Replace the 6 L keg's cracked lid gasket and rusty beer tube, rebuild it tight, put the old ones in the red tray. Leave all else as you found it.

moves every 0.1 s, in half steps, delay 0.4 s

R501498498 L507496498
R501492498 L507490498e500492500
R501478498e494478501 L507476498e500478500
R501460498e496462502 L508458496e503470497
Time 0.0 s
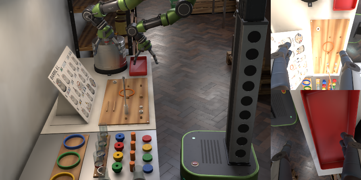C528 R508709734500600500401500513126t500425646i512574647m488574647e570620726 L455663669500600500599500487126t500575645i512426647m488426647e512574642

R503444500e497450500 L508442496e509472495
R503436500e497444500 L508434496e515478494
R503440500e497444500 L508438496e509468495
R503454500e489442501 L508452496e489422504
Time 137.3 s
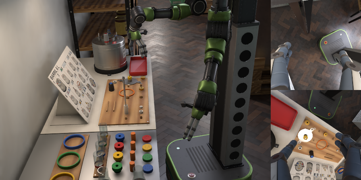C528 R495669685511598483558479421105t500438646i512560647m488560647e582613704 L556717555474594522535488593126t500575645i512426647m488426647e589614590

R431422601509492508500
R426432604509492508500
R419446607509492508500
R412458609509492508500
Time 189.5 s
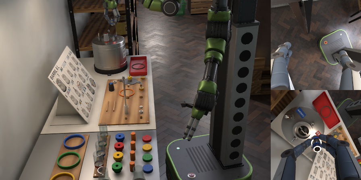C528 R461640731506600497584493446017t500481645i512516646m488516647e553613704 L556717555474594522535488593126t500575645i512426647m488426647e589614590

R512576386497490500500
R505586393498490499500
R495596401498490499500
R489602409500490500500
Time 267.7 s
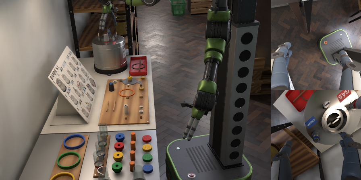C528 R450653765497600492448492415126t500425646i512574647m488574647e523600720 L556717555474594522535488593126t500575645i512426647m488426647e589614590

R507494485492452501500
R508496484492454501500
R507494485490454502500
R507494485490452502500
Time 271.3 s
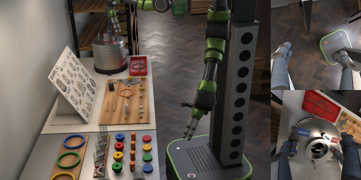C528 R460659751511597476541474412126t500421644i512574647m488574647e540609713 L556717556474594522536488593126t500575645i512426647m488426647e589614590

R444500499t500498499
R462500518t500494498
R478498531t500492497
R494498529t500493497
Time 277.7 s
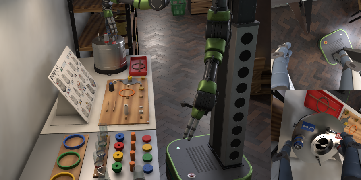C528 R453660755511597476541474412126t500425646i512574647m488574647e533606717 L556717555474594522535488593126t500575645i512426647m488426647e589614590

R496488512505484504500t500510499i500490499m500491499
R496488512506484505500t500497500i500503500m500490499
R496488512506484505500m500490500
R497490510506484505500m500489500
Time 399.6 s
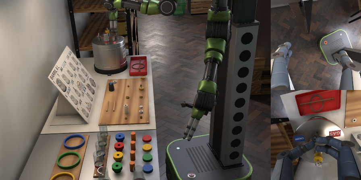C528 R461657744501600505491505400001t500490630i512510630m488506629e544611706 L556717555474594522535488593126t500575645i512426647m488426647e589614590

hold
hold
hold
hold
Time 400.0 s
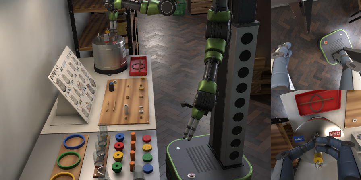C528 R461658744501600505491505400001t500490630i512510630m488506629e544611706 L556717555474594522535488593126t500575645i512426647m488426647e589614590

hold
Ri500496499
R502502501
hold
R503504500
R503504500
R503504500
R503504500
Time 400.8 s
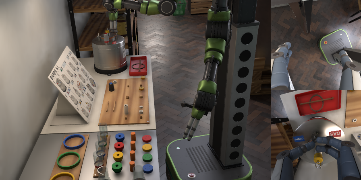C528 R461658744501600505491505400001t500490630i512511631m488506629e544611706 L556717555474594522535488593126t500575645i512426647m488426647e589614590

hold
hold
R503500500
hold
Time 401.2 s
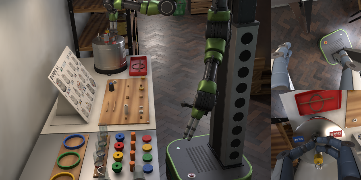C528 R461659744500600505491505400001t500490630i512511631m488506629e544611706 L556717555474594522535488593126t500575645i512426647m488426647e589614590

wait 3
Rt500502499i500498499
Rt500501500i500499500
Rt500498500i500502500m500502500
Rt500497500i500503500m500503500
Rt500495500i500505500m500505500
Rt500492500i500507500m500510501
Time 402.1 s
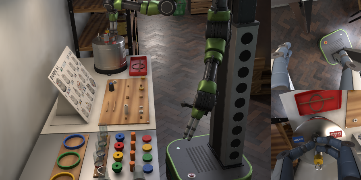C528 R461659744501600505491505400001t500490630i512511631m488506629e544611706 L556717555474594522535488593126t500575645i512426647m488426647e589614590

hold
Rm500507501
Ri500501499
hold
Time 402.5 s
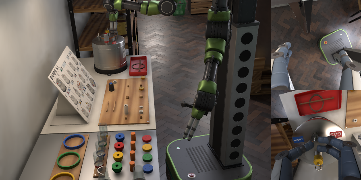C528 R461659744501600505491505400010t500485630i512515631m488511630e544611706 L556717555474594522535488593126t500575645i512426647m488426647e589614590

hold
hold
R503492500
R503484500
R503474500
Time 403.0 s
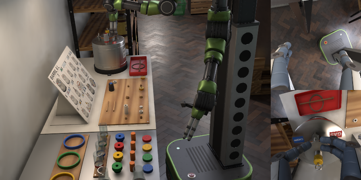C528 R461659744501600505491505400020t500481630i512518631m488518631e544611706 L556717555474594522535488593126t500575645i512426647m488426647e589614590

R502468501
R502464501
R503464500
R503470500
R500478500
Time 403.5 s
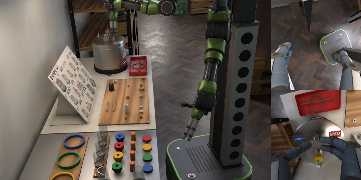C528 R461656744500600505491505400020t500481630i512518630m488518631e544611706 L556717555474594522535488593126t500575645i512426647m488426647e589614590

hold
hold
R503498500
hold
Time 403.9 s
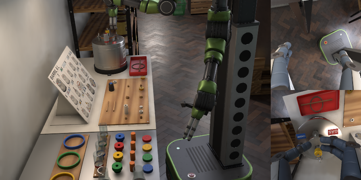C528 R461652744500600505491505400020t500481630i512518630m488518631e543611706 L556717555474594522535488593126t500575645i512426647m488426647e589614590

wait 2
R503468500
R502442501
R502442501
R503464500
hold
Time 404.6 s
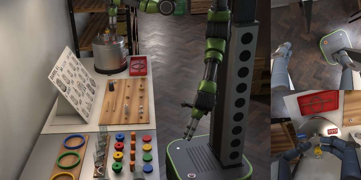C528 R461651744501600505491505400020t500481630i512518630m488518631e543611706 L556717555474594522535488593126t500575645i512426647m488426647e589614590

hold
hold
hold
Rt500498502i500502502m500502502
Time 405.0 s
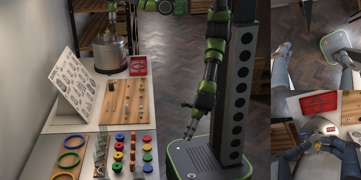C528 R461643744500600505491505400020t500481630i512518630m488518631e541610706 L556717555474594522535488593126t500575645i512426647m488426647e589614590

Rt500486511i500514511m500514511
Rt500465517i500534517m500534517
Rt500453513i500544514m500544514
Rt500459505i500539506m500539506
hold
Rt500489498i500514498m500514498
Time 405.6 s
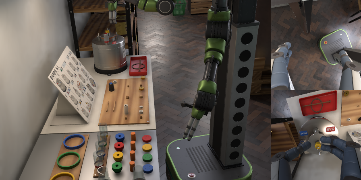C528 R461643744501600505491505400034t500474637i512525637m488525638e541610706 L556717555474594522535488593126t500575645i512426647m488426647e589614590

Rt500496499
Ri500504499
R508488491500496500500t500509500i500491500m500492500
R517470475500488500500t500512500i500488500m500489500
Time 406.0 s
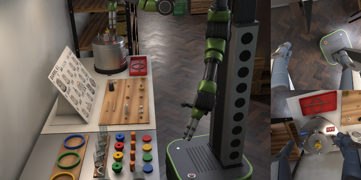C528 R461643744501600505491505400121t500429646i512567648m488567648e541610706 L556717555474594522535488593126t500575645i512426647m488426647e589614590

R534462448497478500500t500512500i500489500m500489500
R553472419496472499500t500511499i500490499m500490499
R565490395494468498500t500511500i500489500m500490500
R571504385494468498500t500512500i500489500m500489500
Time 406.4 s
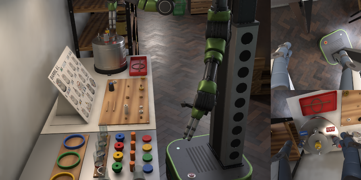C528 R461642743501600505492505400126t500427646i512572647m488572647e541610706 L556717555474594522535488593126t500575645i512426647m488426647e589614590

R570516382494468498500t500512500i500488500m500489500
R567528382494468498500t500512500i500489500m500489500
R563542384494470498500t500512500i500489500m500489500
R558552385494472498500t500512500i500488500m500489500
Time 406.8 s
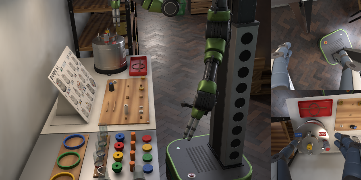C528 R469638730500600503508503400093t500445645i512554647m488555647e553613702 L556717555474594522535488593126t500575645i512426647m488426647e589614590

R552562388496474499500t500511500i500488500m500488500
R547570391496476499500t500505500i500495500m500489500
R543576393496476499500t500504500i500495500m500495500
R540582396494478498500i500498500
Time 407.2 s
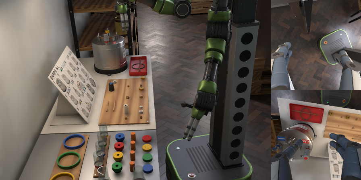C528 R480643711501600501525500403066t500459646i512542647m488543647e567614700 L556717555474594522535488593126t500575645i512426647m488426647e589614590

R536586398494480498500t500507499i500494499m500497499
R535590400494480498500t500503499i500498499
R532592400494480501500t500499500i500499500m500498500
R531592402494480501500t500498500
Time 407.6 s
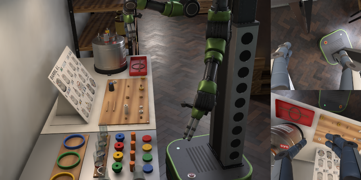C528 R487654692502600499538499408049t500467646i512533647m488532647e575614702 L556717555474594522535488593126t500575645i512426647m488426647e589614590

R530594403496482499500
R530598406496482499500
R528604415496482499500
R525612425496482499500
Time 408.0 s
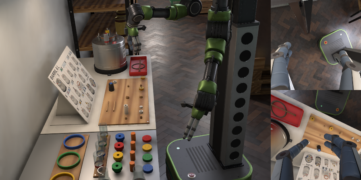C528 R493669676503600498549496413044t500469645i512530646m488530646e575614704 L556717555474594522535488593126t500575645i512426647m488426647e589614590

R519612441496484499500
R514608457496488499500
R510592475497492500500
R506572489497494500500
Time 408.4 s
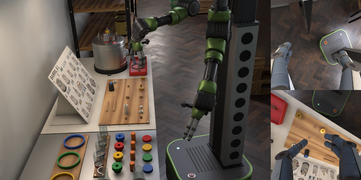C528 R497686661504600496558495418045t500469645i512531647m488530647e570614702 L556717555474594522535488593126t500575645i512426647m488426647e589614590

R503548497
hold
hold
hold
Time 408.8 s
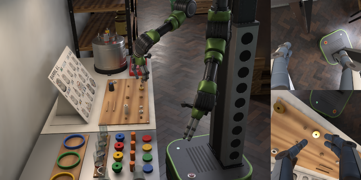C528 R499703653505600495563493423045t500469645i512531647m488530647e566614698 L556717555474594522535488593126t500575645i512426647m488426647e589614590

hold
hold
hold
hold
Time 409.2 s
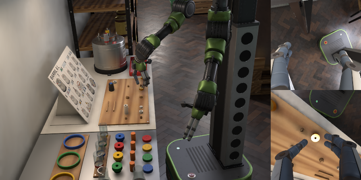C528 R499707653505600495564493423045t500469645i512531647m488530647e565614697 L556717555474594522535488593126t500575645i512426647m488426647e589614590

R502514501
R500528503
R500534503
R500528503
R502518501
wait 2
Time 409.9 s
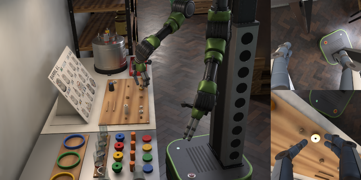C528 R499710653505600495564493423045t500469645i512531647m488530647e563614696 L556717555474594522535488593126t500575645i512426647m488426647e589614590

hold
Rt500503501i500496500m500495500
Rt500504501i500495500
Rt500504500i500495500m500495500
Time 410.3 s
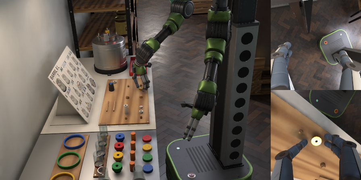C528 R499713653505600495564493423045t500469645i512531647m488530647e563614695 L556717555474594522535488593126t500575645i512426647m488426647e589614590

Rt500506500i500495500m500495500
Rt500506500i500495500m500495500
Rt500505500i500495500m500495500
Rt500505500i500495500m500495500
Rt500506500i500495500m500495500
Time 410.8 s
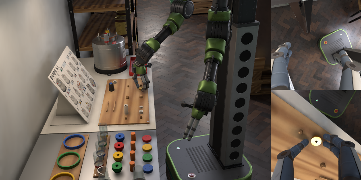C528 R499713653505600495564493423037t500472646i512527647m488526647e563614695 L556717555474594522535488593126t500575645i512426647m488426647e589614590

Ri500495500m500495500
Rt500505500i500495500m500495500
Rt500503499i500498499m500498499
Rt500508497i500494498m500494498
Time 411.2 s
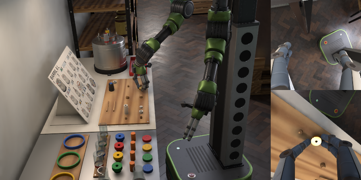C528 R499713653505600495564493423024t500479646i512521647m488520647e563614695 L556717555474594522535488593126t500575645i512426647m488426647e589614590

Rt500513494i500491496m500491496
Rt500515494i500489496m500489496
R502498501i500488496m500488496
Rt500513495
